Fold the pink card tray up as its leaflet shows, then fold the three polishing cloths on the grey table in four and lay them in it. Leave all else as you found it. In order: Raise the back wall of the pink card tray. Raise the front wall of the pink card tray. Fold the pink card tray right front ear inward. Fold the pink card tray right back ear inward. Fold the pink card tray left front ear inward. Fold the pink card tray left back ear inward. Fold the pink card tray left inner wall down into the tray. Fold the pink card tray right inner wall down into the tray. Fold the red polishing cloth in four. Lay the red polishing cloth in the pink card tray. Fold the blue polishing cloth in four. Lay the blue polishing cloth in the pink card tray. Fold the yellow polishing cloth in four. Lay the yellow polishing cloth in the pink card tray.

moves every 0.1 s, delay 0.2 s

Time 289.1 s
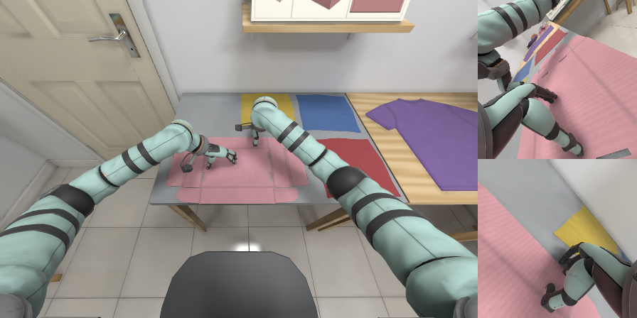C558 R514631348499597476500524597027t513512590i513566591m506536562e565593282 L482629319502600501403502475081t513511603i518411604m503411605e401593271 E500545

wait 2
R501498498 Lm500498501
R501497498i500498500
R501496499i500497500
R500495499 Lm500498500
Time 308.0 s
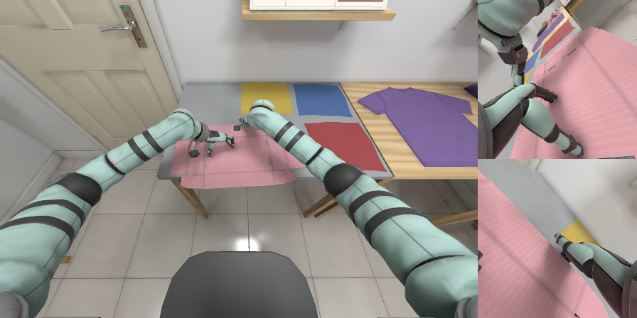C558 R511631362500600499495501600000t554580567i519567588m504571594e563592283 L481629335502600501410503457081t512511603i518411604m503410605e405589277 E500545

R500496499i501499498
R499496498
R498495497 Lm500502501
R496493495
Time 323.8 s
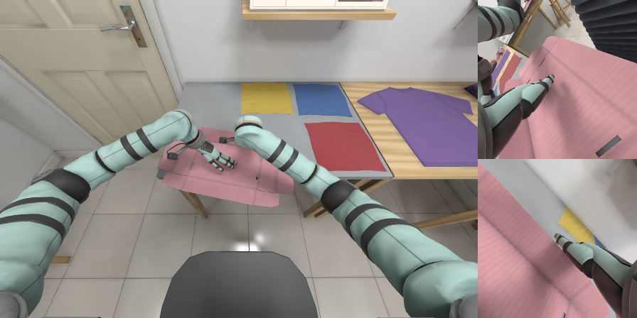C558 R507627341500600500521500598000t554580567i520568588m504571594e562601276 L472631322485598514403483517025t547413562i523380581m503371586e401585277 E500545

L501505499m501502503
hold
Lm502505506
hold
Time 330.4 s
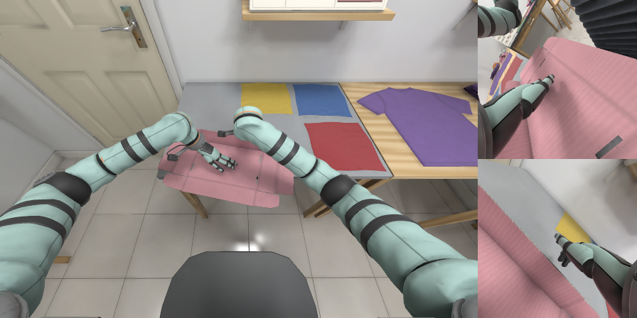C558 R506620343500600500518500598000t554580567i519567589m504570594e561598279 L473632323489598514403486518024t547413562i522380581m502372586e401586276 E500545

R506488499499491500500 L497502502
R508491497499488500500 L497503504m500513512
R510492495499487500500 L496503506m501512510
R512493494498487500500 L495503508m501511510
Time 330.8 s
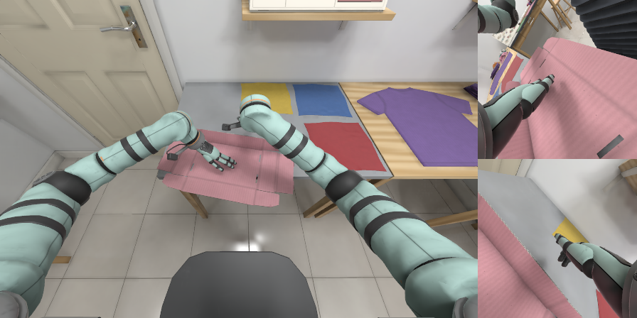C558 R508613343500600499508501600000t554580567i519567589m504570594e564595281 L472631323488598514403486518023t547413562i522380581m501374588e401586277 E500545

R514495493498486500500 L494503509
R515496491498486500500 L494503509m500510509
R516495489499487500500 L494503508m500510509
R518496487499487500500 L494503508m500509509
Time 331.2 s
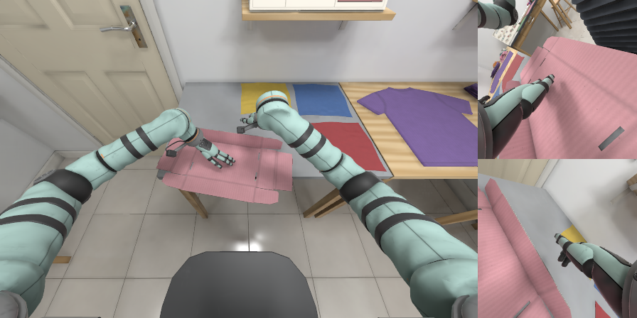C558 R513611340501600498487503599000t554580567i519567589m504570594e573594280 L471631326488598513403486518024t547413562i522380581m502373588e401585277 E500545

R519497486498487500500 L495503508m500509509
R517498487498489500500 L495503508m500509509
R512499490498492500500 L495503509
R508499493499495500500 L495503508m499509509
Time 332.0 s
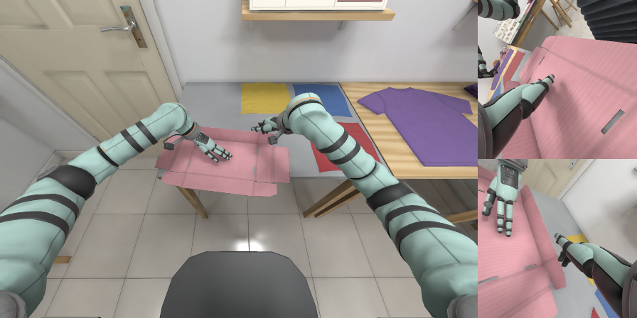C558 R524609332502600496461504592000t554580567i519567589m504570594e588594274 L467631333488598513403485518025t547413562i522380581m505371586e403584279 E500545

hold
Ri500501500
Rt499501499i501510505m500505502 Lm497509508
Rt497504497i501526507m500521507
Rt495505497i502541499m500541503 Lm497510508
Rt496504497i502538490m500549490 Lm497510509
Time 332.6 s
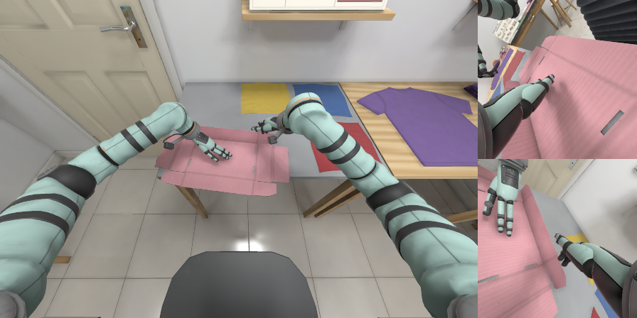C558 R524609332502600496462505592000t554581567i519574592m504573595e588594274 L467631333488598514403485518025t547413562i522380581m504371586e403584279 E500545

Rt495504498i502525487m500535486 Lm498511510
Ri501511491m500517488 Lm499509508
Ri501505495 Lm500509508
Rm500502498
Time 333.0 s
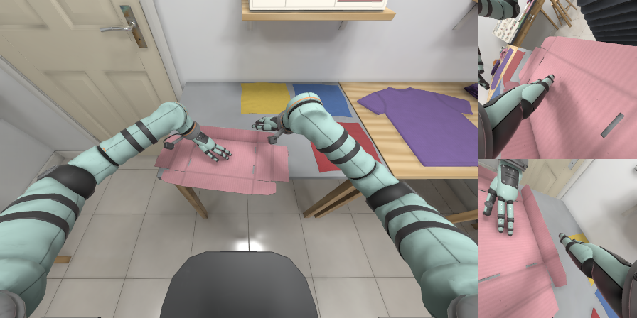C558 R524609332502600496462505592023t549586563i522617585m504625589e588594274 L467631333488598514403485518024t547413562i522380581m502373586e403584279 E500545

R500500498500499500500 Lm500508508
R500500495500498500500 L498501500
R499501490500496500500 L498499500m501508508
R499503481500493500500 L499497500500500502500m501509509
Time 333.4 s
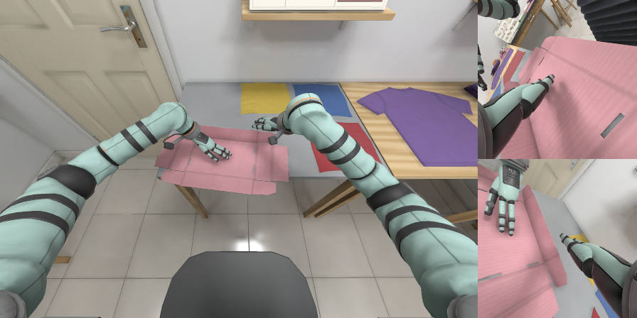C558 R524610332502600496461505592025t547587563i523620581m504628586e588594273 L467631333488598514403485518024t547413562i522380581m502372586e403584279 E500545

R498504474500491500500 L500495499500500501500m501508508
R497506468499489500500 L500493498
R496507464499487500500 L500493499500499500500m501504504
R495508463500486500500 L502494500500497500500m501501501
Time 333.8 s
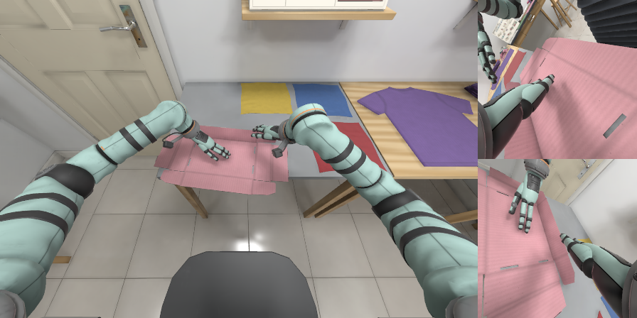C558 R523612323502600496451504587025t547587563i523620581m504628586e591596269 L467630333487598513403485518022t547413562i522380581m503377592e403583279 E500545

R495509464499486500500 L503495502500493501500m501495495
R494509465499486500500 L505496505500489501500m500493493
R493510464499487500500e503511484 L505497508500487501500m500493493
R493511463499490500500e501513483 L503498506500489501500
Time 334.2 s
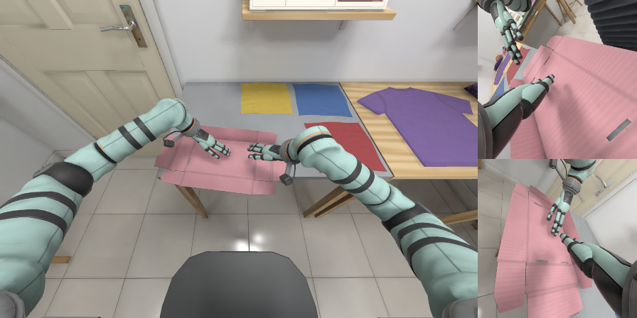C558 R521616307503600497434505575025t547587563i523620581m504628586e596600262 L468628334486598512402485510022t547413562i522380581m504377591e402582280 E500545

R491511462500492500500e500512483 L502499502500492501500
R490511460500494500500e498512482 L501501500m500499499
R490512459499495500500e496514480 L500502499
R490513462499496500500 L499504499
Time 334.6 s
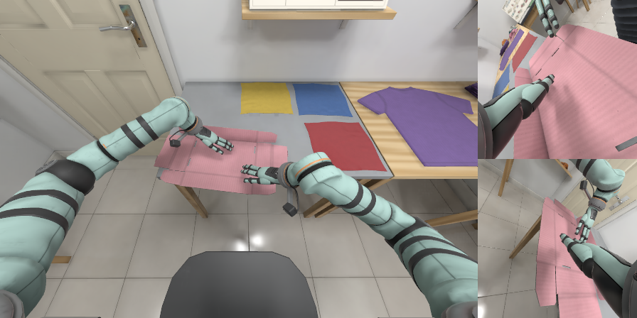C558 R517621291504600497423505564025t547587563i523620581m504628586e597604255 L469628336483598509402483496025t547413562i522380581m504372586e404582281 E500545

R491513469500496500500 L500506499
R493514479500496500500 L500508499
R494516488 L500507499
R495518494499499500500 L500505499
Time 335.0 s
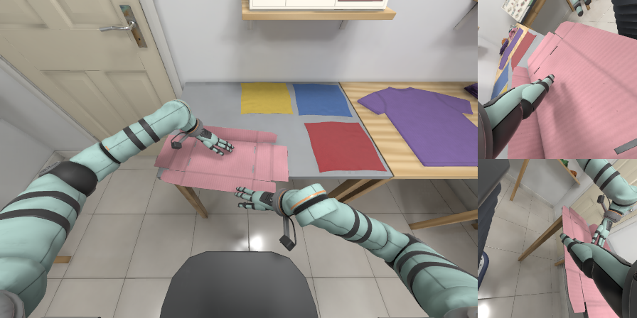C558 R513627276504600498419505559025t547587563i523620581m504628586e595611246 L469631336483598509401483496025t547413562i522380581m504371585e404583281 E500545

R496518497 L500505500
R496517499 L500504500500500502500i500499500m501503504
R497514500 Li500499500
R498509500 Li500501501
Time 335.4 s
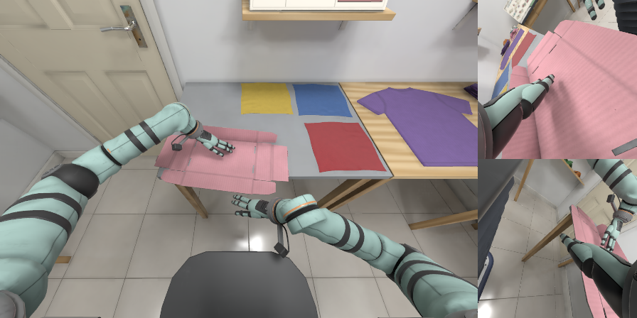C558 R511635274504600497419505558025t547587563i523620581m504628586e595613241 L469632337485598510401485496027t547413562i523379580m503368582e405584280 E500545

R499505500 Li500502502
Li500502502m501505507
R500500500 Lm501506507
R500499500 Li500502503
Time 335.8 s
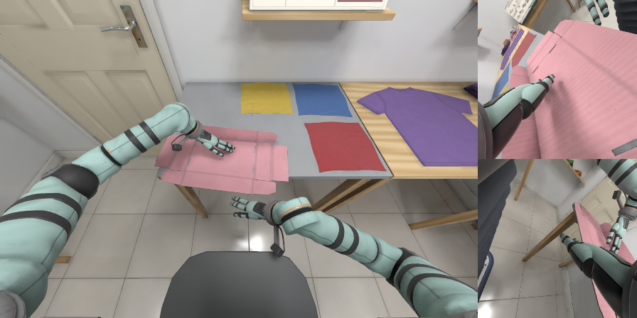C558 R510639274504600497418505558025t547587563i523620581m504628586e594615238 L469632337485598510401485496027t547413562i523378580m503368581e404585280 E500545

Lm501506507
Lm501508508
R500500501 L500503499m501509509
R499501504 Li500503503m501509509
R498502507 L499504499m501509510
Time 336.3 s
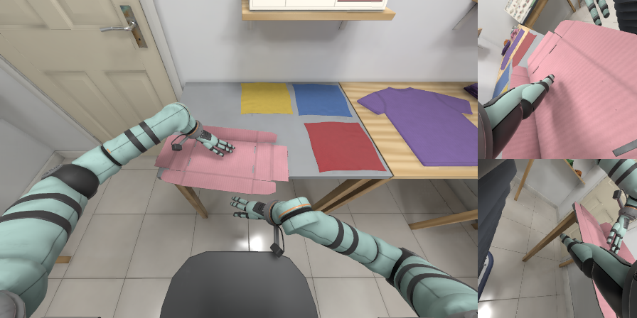C558 R510640274504600497419505558025t547587563i523620581m504628586e594615238 L469632337485598510401486496027t547413562i523379581m504369582e404585280 E500545

R497502510 L499505499m501510511
R497502512 Li500501501
R497501511 Lm501509509
R498500508 Lm501509510
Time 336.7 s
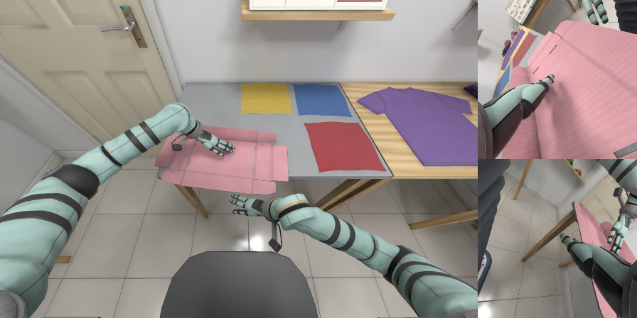C558 R509641278504600497419505558025t547587563i523620581m504628586e593615240 L470632337486598510401486496026t547413562i523380582m504370583e404585280 E500545

R499497505 Lm501510510
R500492503 Li500501501
R501487502m497502498 Lm502511511
R501484502m496502498
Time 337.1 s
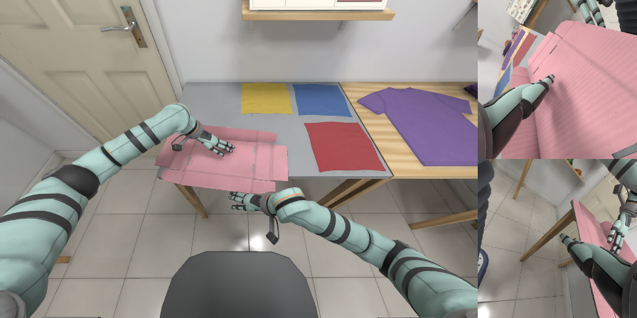C558 R508641281504600497418505557024t547587563i523620581m506627587e592614243 L470632337486598510401486496026t547413562i522380582m502370583e404585280 E500545

R500483502m495503497 Li501501501m503510511
R500483502m495503496
R501484502m495503496 Li502502502m504511512
R501485504 Lm504512513
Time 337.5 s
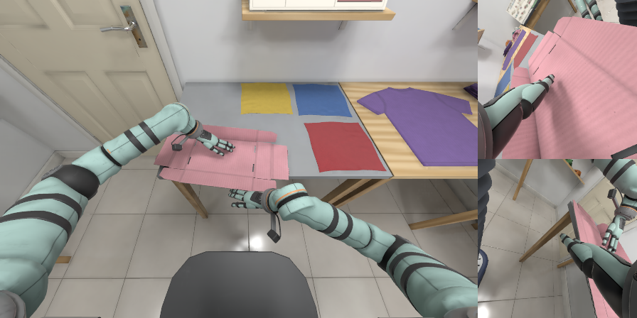C558 R508636281504600497418506557024t547587563i523620581m506627588e591613246 L470632337487599510401487495026t547413562i521379581m502369583e404585280 E500545

R501485505m496504495 Lm504513513
R501486506 Lm505514514
R501487508m496505494 Li503503503
R501487510m495505494 Li504503504
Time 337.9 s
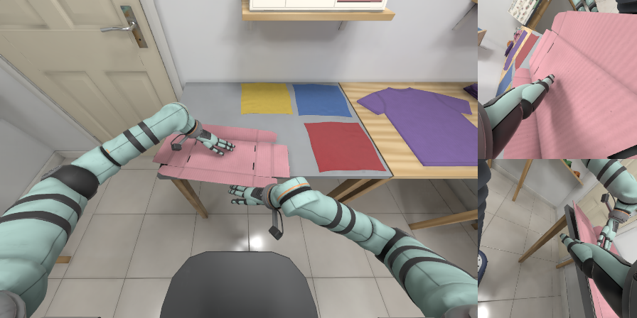C558 R509630283505600497418506557024t547587563i523620581m504627588e591611250 L470631337488599510401488495027t547413562i521378579m502369583e404585280 E500545

R501488511e497496509
R501489512m494504494 Li504503504m506515514
R501490512m495504494 Li504504505
R502492512
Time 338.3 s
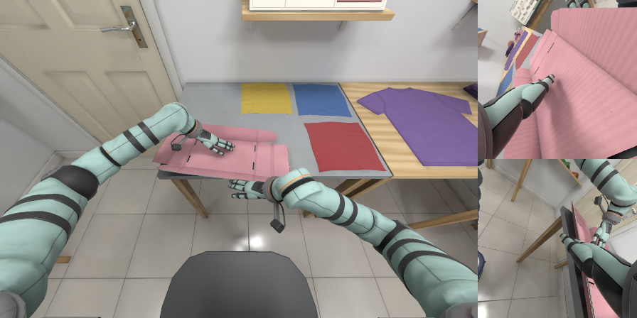C558 R509626286504600497418505557025t547587563i523620581m504629585e591609254 L470632337488599510401489495027t547413562i522378580m502369584e404585280 E500545

R502494513m497503496
R502495513 Li503503503m505515513
R502496514
R502497515 Lm505515513
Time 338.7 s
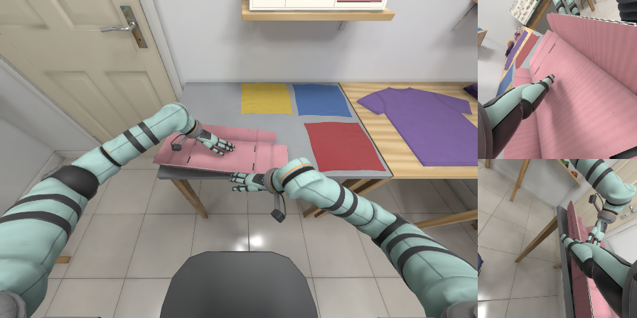C558 R509624290505600496418506557025t547587563i523620581m504629586e591607258 L470632337488599510401488495026t547413562i522379581m503370585e404585280 E500545

R502498515m492505493 Li503503503
R502500515m491506493 Lm506515514
R502502514m489507491
R502503512m488507492 Li501501501m506515513
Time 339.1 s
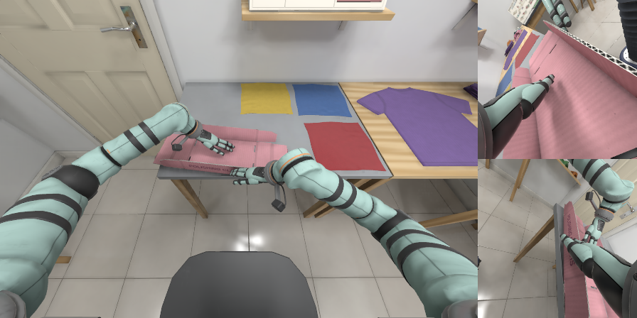C558 R510623295505600496417506556023t547587563i523620581m510625589e591606260 L470632337487599510401488494025t547413562i522380582m503371585e404585280 E500545

R502504510m488506492 Lm506514513
R502504508m488505493 Li499500500m506514512
R501503506m487503494 Li500500499
R501502504m488502496 Li499499499
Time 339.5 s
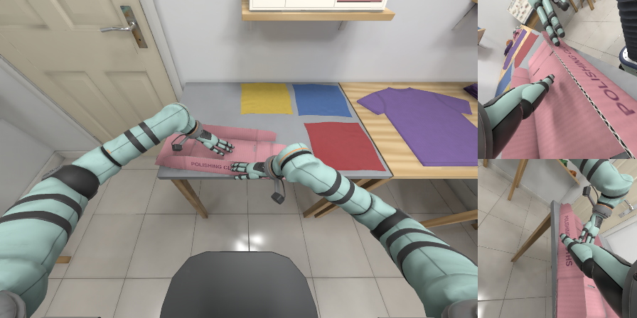C558 R511625300504600497417505556026t547587563i523620581m506632582e590606260 L470632337487599510401487495024t547413562i524381583m503372586e404585280 E500545

R501501503 Lm507514512
Rm492500498 Li499499499
R501500501m493499500
Lm507513512
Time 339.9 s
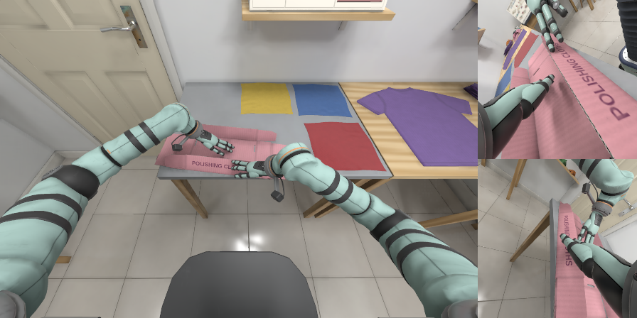C558 R511626302504600497418505557028t547587563i523620581m500634579e590606260 L470632337487599510401487495024t547413562i523380582m503372586e404585280 E500545

Rm494496504
Rm495495505
R501501501m495494506
R502503501m496494507
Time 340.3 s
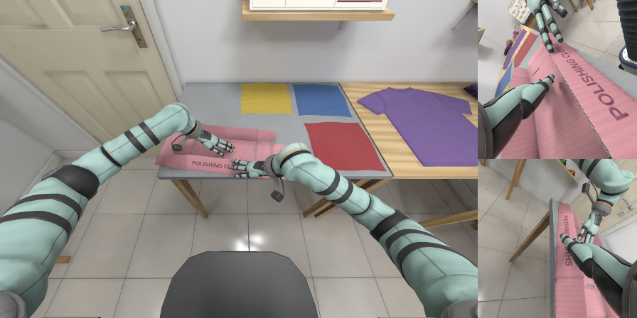C558 R511626302504600497418504557027t547587563i523620581m499634578e590606260 L470632337486599510401487495025t547413562i523380581m503371586e404585280 E500545

R502504502m497493508
R502505502m497492509
R501505502m498492510 Lm508514512
R501505501m498491511
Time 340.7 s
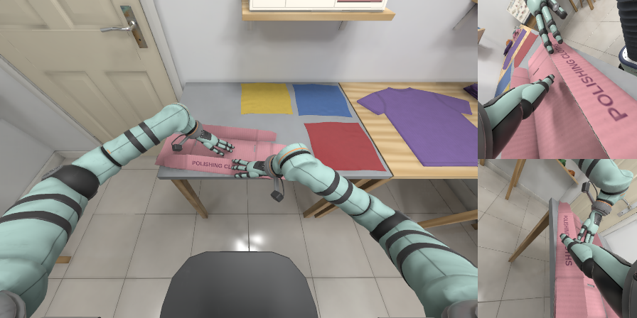C558 R511627302503600498418504557027t547587563i523620581m499633579e590606259 L470632337486599510401487495025t547413562i523380581m503371585e404585280 E500545

Rm499491511 Lm508514512
hold
R501503501m500490512
Rm500489512
R501503500m501489513
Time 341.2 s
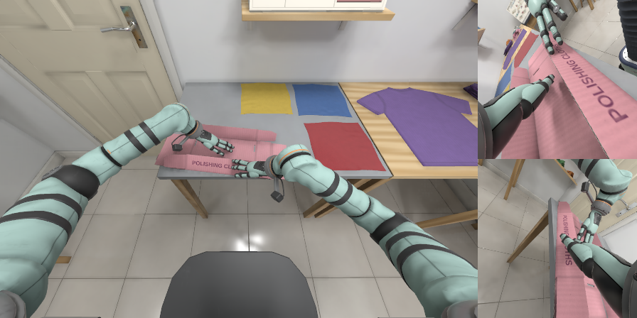C558 R511627303502600499418502557027t547587563i523620581m501633580e590607259 L470632337486599510401487494025t547413562i523380581m503372586e404585280 E500545

R501502499m500489513
R501501499m499489512
R500500498m498489511e496500502 Lm508513512
R500498496m497491509e496500503
R500495495m496492508 Lm508513512
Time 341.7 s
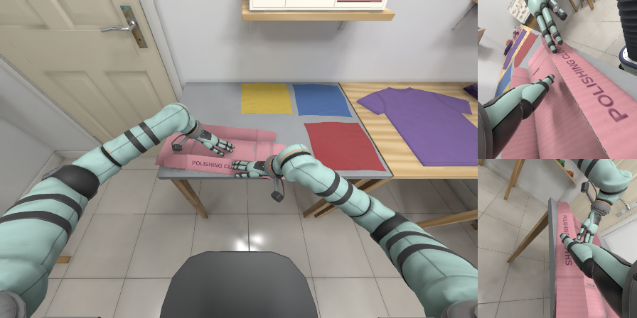C558 R511627303502600499418503557025t547587563i523620581m505630585e590607259 L470632337487599510401487494025t547413562i523380581m503371586e404585280 E500545

R501494494
R501493493m496495505
R500493492499501498500m495495504
R501493490498499497500m495497502
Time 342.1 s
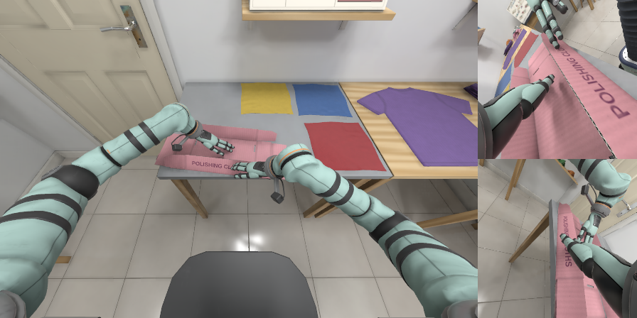C558 R511625300503600498418504557022t547587563i523620581m505624591e590606259 L470632337486599510401487494025t547413562i523380581m504371585e404585280 E500545

R504494489497497496500m495499501
R508494488497496496500m497501499
R511495489497496496500m497502498 Lm508514513
R512496491497495495500m499503497
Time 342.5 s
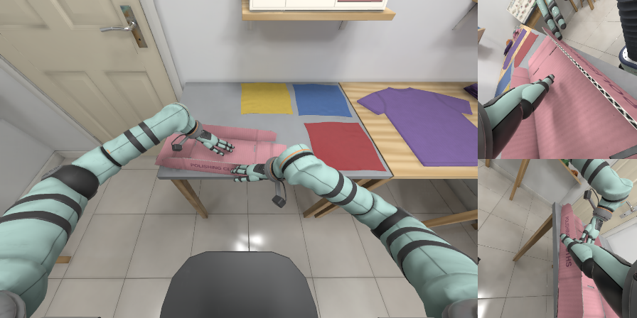C558 R511622296507600496417508555021t547587563i523620581m503621594e591604261 L470632337486599510401487494025t547413562i523380581m504371585e404585280 E500545

R513497493497494494500m499503497
R513497495497494494500m501506494 Lm508514512
R513498495497495495500m502505494e507491503
R515498495497495495500e508492501
